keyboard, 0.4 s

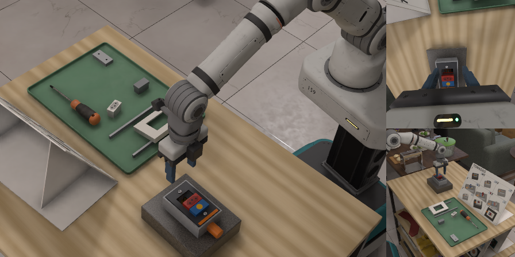R 45 1165 906, 0 100 0, 69 0 72, 58. Camera 1320, 5 75 66, 100 -6 0

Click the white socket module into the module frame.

> a53 f3 w91 q5
